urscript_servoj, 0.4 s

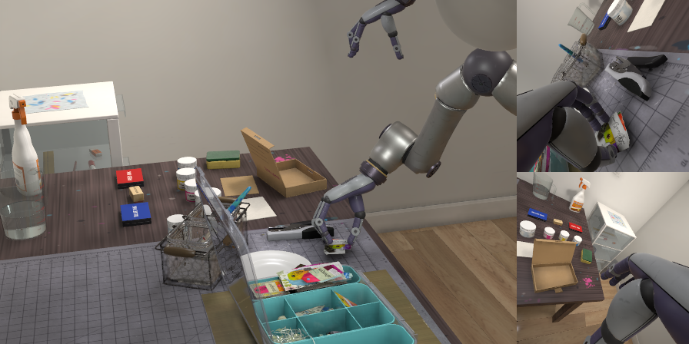R joints 12 -2 103 -36 41 27, 432 -492 337, 0 0 -100, 90 -43 0, 106, tips 16 -12 136, 28 115 137, 6 116 138, -18 116 134. L joints -30 59 107 -106 46 110, 581 -28 35, 8 30 -95, -99 10 -6, 35, tips 15 -27 136, 25 -81 138, 5 -75 136, -14 -75 134. Camera 777 1694 873, -1 -93 -36, -100 3 -4
servoj([0.2161, -0.0269, 1.7926, -0.6370, 0.7111, 0.4660]) # right
rq_move(0) # right
set_thumb([0.016, -0.012, 0.136]) # right
set_index([0.028, 0.115, 0.137]) # right
set_middle([0.006, 0.116, 0.138]) # right
set_ring([-0.018, 0.116, 0.134]) # right
servoj([-0.5233, 1.0219, 1.8593, -1.8431, 0.8056, 1.9232]) # left
rq_move(171) # left
set_thumb([0.015, -0.027, 0.136]) # left
set_index([0.025, -0.081, 0.138]) # left
set_middle([0.005, -0.075, 0.136]) # left
set_ring([-0.014, -0.075, 0.134]) # left

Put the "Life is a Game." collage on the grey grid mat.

servoj([-0.5072, 1.0528, 1.8577, -1.8867, 0.8117, 1.9658]) # left
rq_move(207) # left
set_thumb([0.017, -0.035, 0.134]) # left
set_index([0.024, -0.073, 0.136]) # left
set_middle([0.005, -0.078, 0.136]) # left
set_ring([-0.014, -0.077, 0.134]) # left
